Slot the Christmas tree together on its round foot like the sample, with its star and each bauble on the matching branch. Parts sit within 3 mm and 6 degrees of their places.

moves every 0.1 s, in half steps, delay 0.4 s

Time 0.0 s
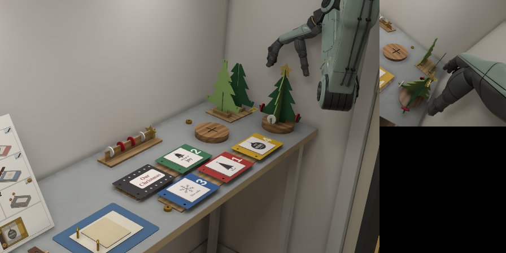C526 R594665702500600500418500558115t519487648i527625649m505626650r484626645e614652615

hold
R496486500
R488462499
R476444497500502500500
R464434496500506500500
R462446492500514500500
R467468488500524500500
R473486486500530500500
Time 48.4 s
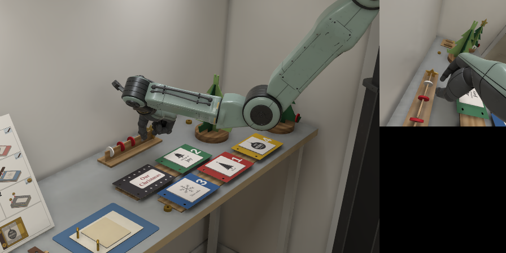C526 R481703637479594527574497567010t520535648i521576650m508552589r487548580e557650580

Rt500504499i500496499m500500499
Rt501510497i501492497m500500497r500501497
Rt500498501i500503501m500500501r500500501
R494506506t499496502
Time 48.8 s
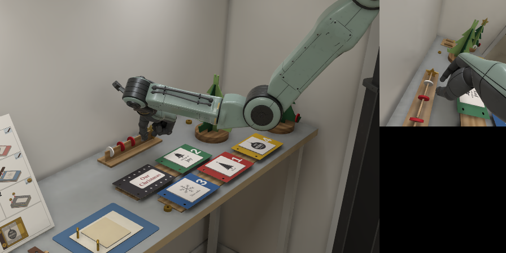C526 R481703637479594527574497567006t520538648i521574650m508552589r487548580e557651580

R483516517t499493502m500500502
R481520523
R483520521
R489514511
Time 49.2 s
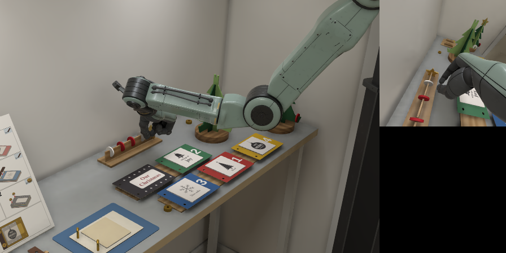C526 R480703637479594527574497567000t520543647i522569649m508553588r487549578e556650580

R498504504
hold
hold
hold
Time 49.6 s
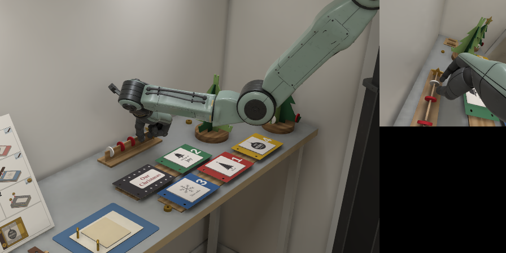C526 R476707641479594527574497567006t519538648i521574650m508553590r487548580e552647582

Ri499499500
Rt500504500i500496500
Rt500505500i500495500
Ri501494500
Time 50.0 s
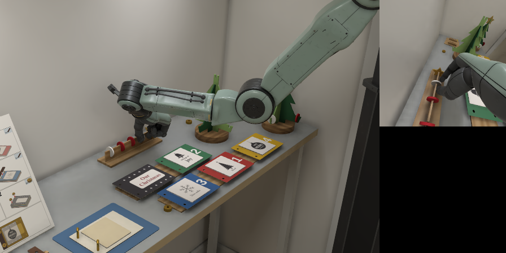C526 R477707641479594527574497567006t519538648i521574650m508553590r487548580e552647582

Rt500504500i501494500
Rt500504500i501494500
Rt500504500i501495500
Rt501500500i500497500
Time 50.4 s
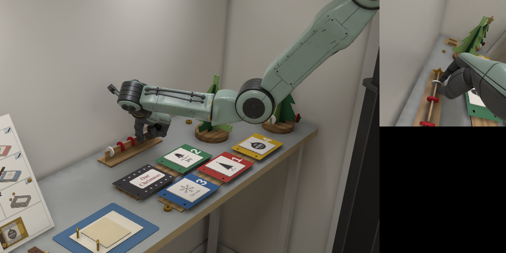C526 R477707641479594527574497567000t519542649i521570650m508553589r487548580e552647582

Rt501503499i501495498m500500499r500500499
Rt501506498i501492497m500500496r500500496
Ri501495498
R498490500t500510498i500495499m500500496r500500496
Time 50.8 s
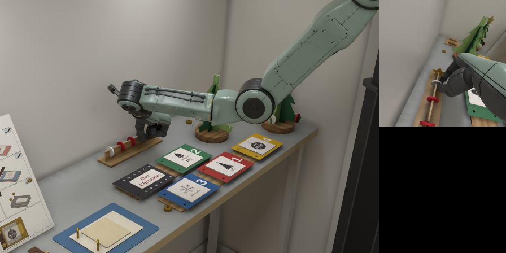C526 R476707641479594527574497567000t519545649i522565651m508553589r487548580e552647582

R498476500m500500496r500500497
R504458504500496500500m500500496r500500497
R511444515500488500500t501508498i501492498m500500496r500500497
R518448527500478500500i501491497m500500496r500501497
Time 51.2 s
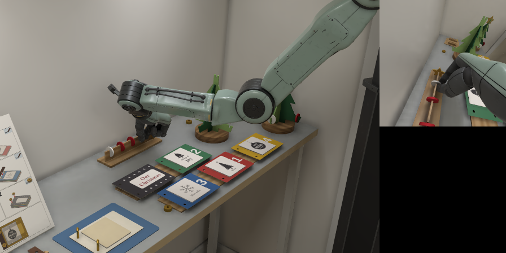C526 R477707641479594527574497567000t520543649i523561650m508553586r487548576e552647582

R526460540500470500500
R531474548500466500500
R531480548500464500500t502509497i501494498m500501499r500501498
R531480548502464500500
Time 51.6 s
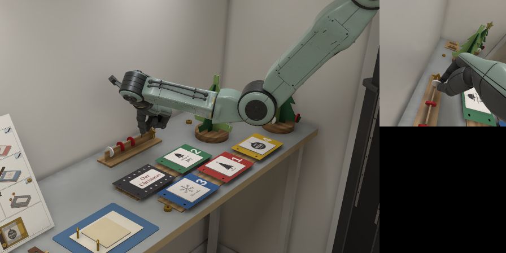C526 R478697643477594526570498572000t519546649i522564651m508553581r487548572e557650583

R531480548502464500500
R533482550500466500500
R535482550500466502500
R535480552502464502500
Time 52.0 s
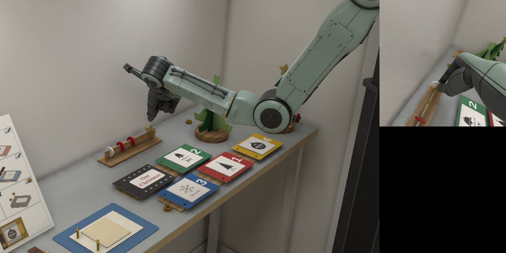C526 R484691653471594518548498587000t519544649i522562650m508553578r487550570e570656584

R535478554502464500500
R537480554500464500500
R539480554500464500500i501496499r500501500
R541482554502464500500
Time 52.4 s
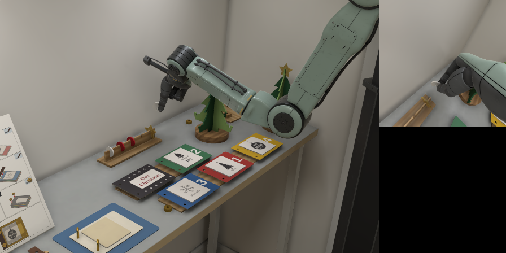C526 R491687664467594510523498597000t519544649i523561650m508554578r487550569e580659587

R541484554502464502500
R543488553500466502500
R547494551500466500500
R549498549500464500500
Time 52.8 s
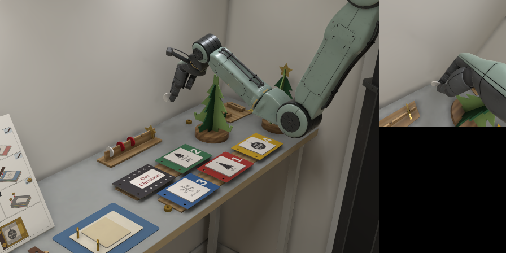C526 R499683675466594500496498600000t519544649i523562650m508554578r487551569e585660591

R551502547500464500500
R553506545500464500500
R554510543500466500500
R548514537502468500500
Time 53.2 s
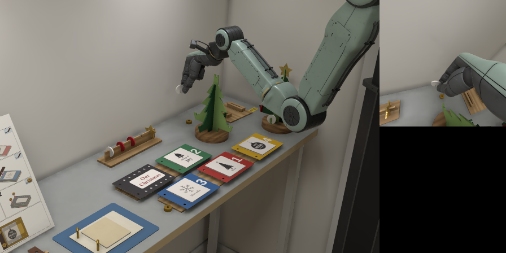C526 R509681686466594491469498595000t519545649i523563651m508554578r487551569e589659599

R541520526502472500500
R527526512500478500500
R516532497500486500500
R506526492500494500500
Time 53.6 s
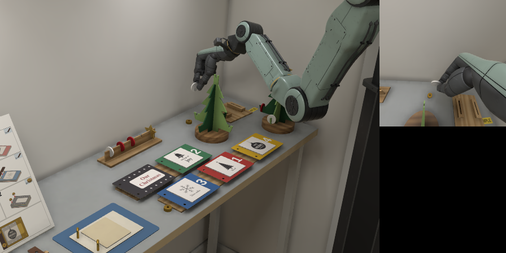C526 R519682695469594483447498585000t519545649i523563651m508554578r487551569e591656607

hold
hold
R500500500
hold
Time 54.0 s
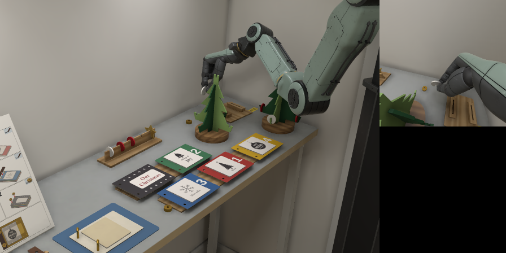C526 R526687698472594479434497575000t519545649i523563651m508554578r487551569e594655611

hold
R493504488502500494500
R485510475502502492500
R482514465500502494500t502509497
R484516461
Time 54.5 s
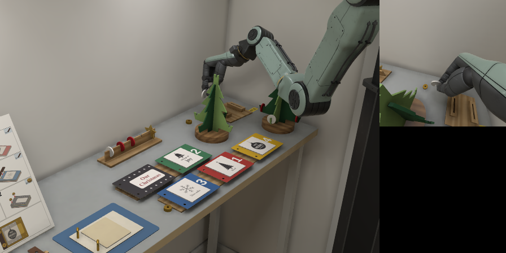C526 R526689697472594479433497574000t519545649i523563651m508554578r487551569e594655611

R486516465
R488516469
R490512473
R489510475
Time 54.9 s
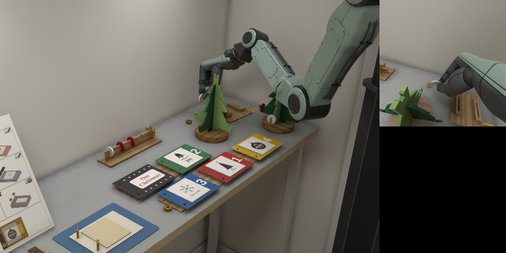C526 R523692691476595480434500575000t520545649i523563651m508554578r487551569e593657605

R491510483
R495512490
R498514496
R500516500
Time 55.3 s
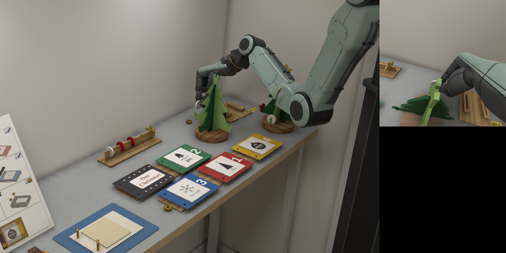C526 R520695685476595480434500575000t520545649i523563651m508554578r487551569e594659600

R500516500
R500514500
R500512500
R500510500
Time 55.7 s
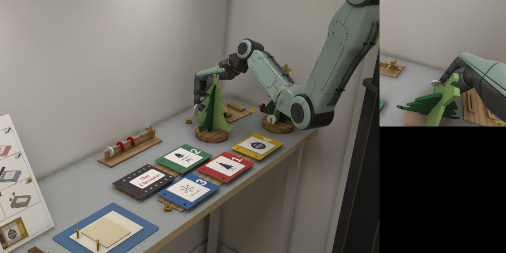C526 R520697683476595479434500575000t520545649i523563651m508554578r487551569e594660599

R502506498
R504502496
R504500496
R504500496
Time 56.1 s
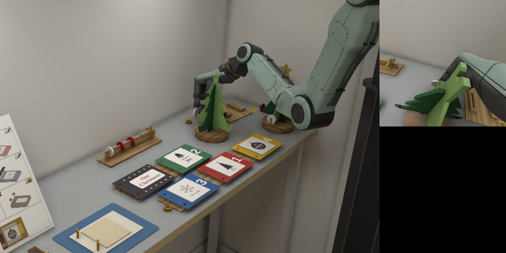C526 R520700683476595479434500575000t520545649i523563651m508554578r487551569e594660599

R502502498
R500504502
R498506502
R498506500
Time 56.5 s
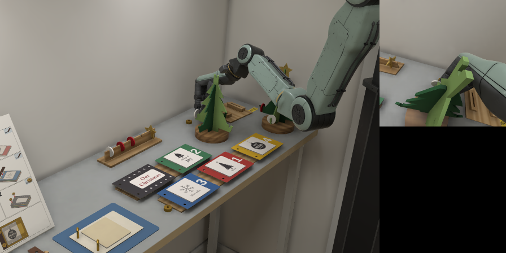C526 R520701683476595480434500575000t520545649i523563651m508554578r487551569e595660598

R498504500
R500502500
hold
hold
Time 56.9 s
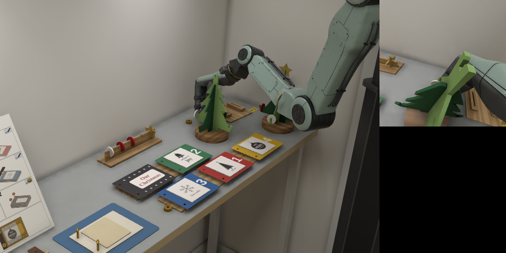C526 R520702683476595479434500575000t520545649i523564651m508554578r487551569e594660598

hold
Rt502506499i500495499
Rt500502500i500499500
Rt500499500i500501500
hold
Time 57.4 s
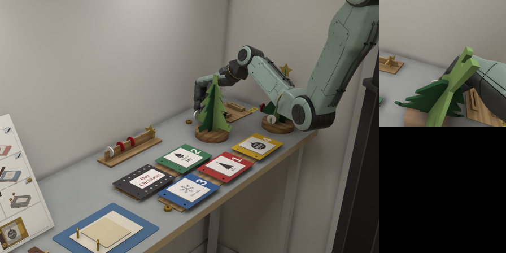C526 R520702683476595479434500575000t520545649i523564651m508554578r487551569e595660598

Rt500499499i500501500
hold
Rt501497500i500503500
Rt500493500i499508499m500499504r500499503
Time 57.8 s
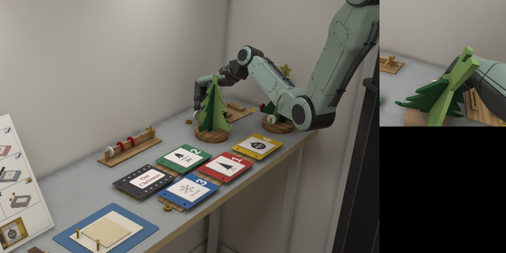C526 R520702683476595479434500575000t519545649i522565651m508554578r487551569e595660598

Rt500493500i499509499m500499507r500499506
Ri499507500m500500504r500499507
Rt500499500i499503500m500500503r500499506
Rt500502500m500500503r500499505
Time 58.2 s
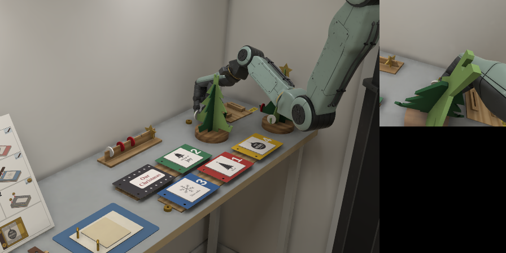C526 R520702683476595479434500575000t520542648i522566651m508554578r487551569e594660598

R502496502r500499503
R506488508m500500503
R509478515m500500503
R513468523
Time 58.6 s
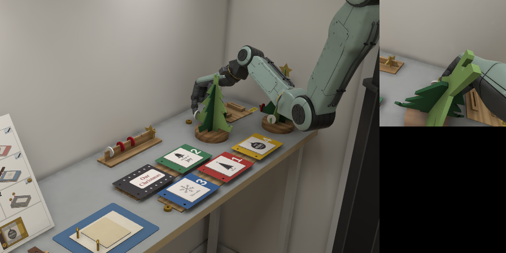C526 R520702683476595479434500575008t519536648i521574650m508553584r487550576e594660598

R516462529m500500502
R514468529
R511474525
R505486512
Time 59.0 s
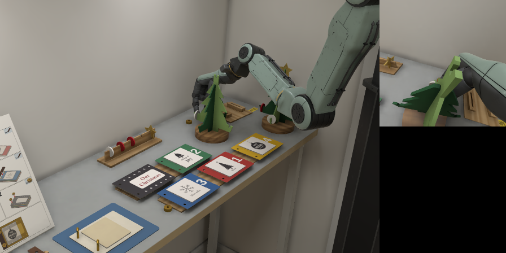C526 R521700684476595479434500575006t519539648i521574650m508553588r487549579e594660599

R502496502
hold
hold
hold
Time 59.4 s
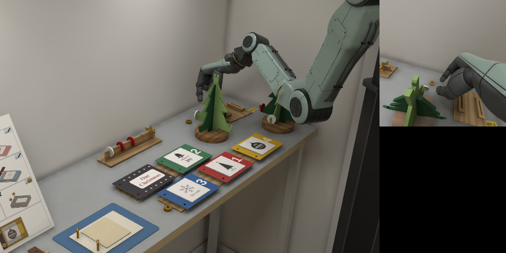C526 R524693691476595480434500575006t519539648i521574650m508553589r487549579e594658605

R482490495502508500500
R465480490502518500500
R447472481500526500500
R437470472500532502500
R434472464500534502500
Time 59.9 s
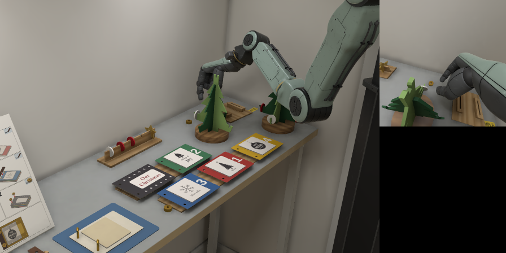C526 R523692691476595480436499577006t519539648i521574650m508553589r487549579e593658604

R435476454500534500500
R435484442500536500500
R440492430500536502500
R446498427500536502500
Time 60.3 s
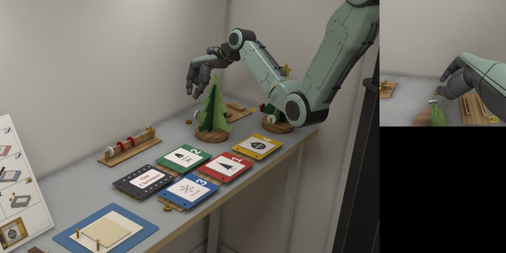C526 R510686685471595486455499589006t519539648i521574650m508553589r487549579e589659599

R454504427500536500500
R460508434500536500500
R464510438500534502500
R467510440500534502500
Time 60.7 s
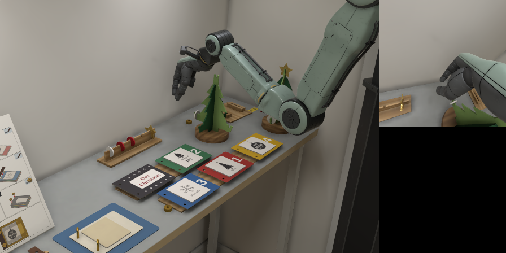C526 R497683672468595495481499598006t519539648i521574650m508553589r487549579e585660591

R471510442500536500500
R471512446500536500500
R471512448500536500500
R473514448500536500500
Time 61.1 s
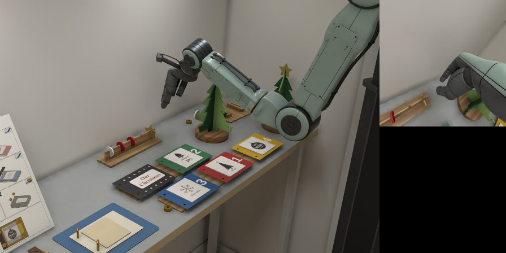C526 R489685658467594504508498600006t519539648i521574650m508553589r487549579e581660585

R475514448498534500500
R477516451498534500500
R475518450500536500500
R475522450500536500500
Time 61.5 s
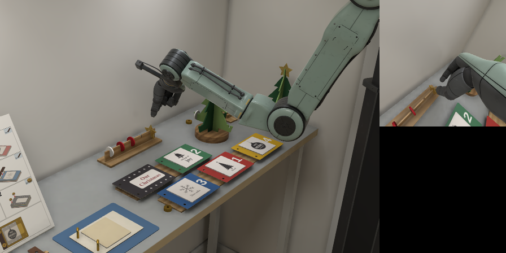C526 R483688646469594514535497594006t519539648i521574650m508553590r487549579e572658581

R477526453500534500500
R478532459500528500500
R482538465500524500500
R489540475498518500500
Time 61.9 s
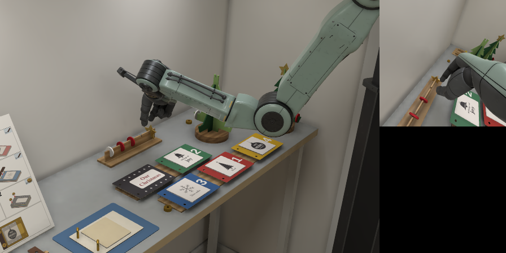C526 R478692636474594522559498581006t519539648i521574650m508553590r487549579e561653579

R495536488498510500500
R498520496
R500506498
hold
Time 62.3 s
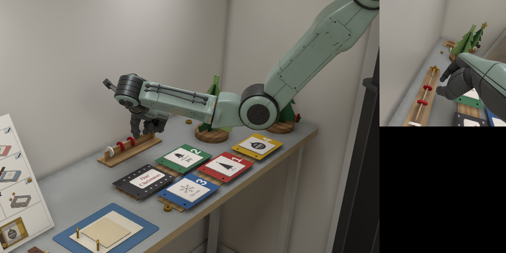C526 R474699629478594527572497569006t519539648i521574650m508553590r487549579e553649577

hold
hold
R489512511
R479522523500498500500
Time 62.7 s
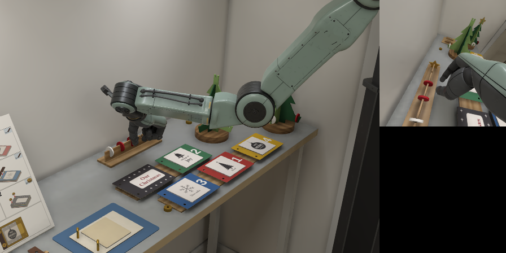C526 R474703627479594527574497567006t519539648i521574650m508553590r487549579e551647577

R477520523
R485518517
R491510510
hold
hold
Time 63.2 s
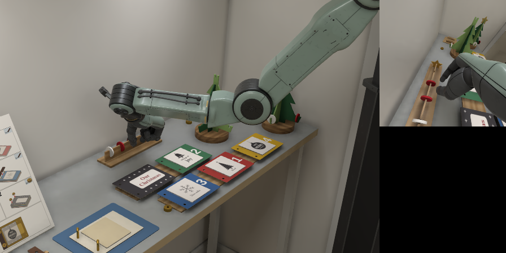C526 R471706631479594527574497568006t519539648i521574650m508553590r487549579e547644578

hold
hold
Rt500501500i500499500
Rt500504500i500495500
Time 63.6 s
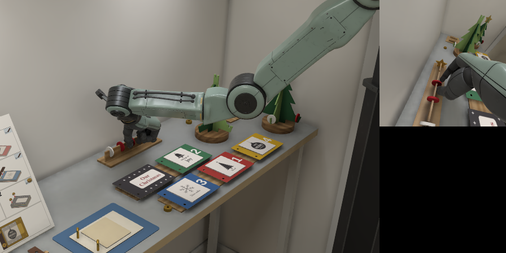C526 R469708632478594527574497568006t519539648i521574650m508553590r487549579e545643579

hold
Rt500504500i501495500
Rt500504500i501495500
Ri501495500
Rt500503500i500495500
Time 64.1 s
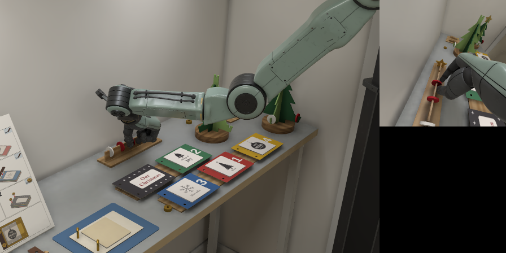C526 R469708632478594527574497568001t519541648i521571650m508553590r487549579e545643579

Rt500504500i500495500
Rt500502499i500497499
Rt501505498i501494497m500500497r500500497
R500498500m500500496
